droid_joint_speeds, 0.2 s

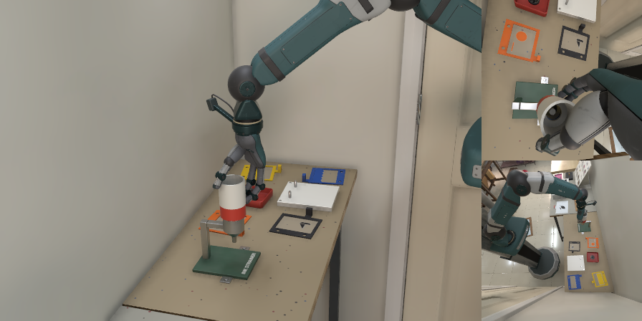R joints -35 49 78 53 147, 572 361 188, 24 56 -80, -31 -74 -60, 73, tips 17 3 125, 23 91 126, 7 91 125. Torso joints 776. Camera -66 1324 743, 50 -78 -39, -85 -52 -4

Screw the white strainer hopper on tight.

[0.00, 0.01, -0.01, 0.01, 0.00, 0.23, 0.002, -0.064, -0.005, -0.001, 0.019, -0.003, 0.000, 0.020, 0.003, 0.000]
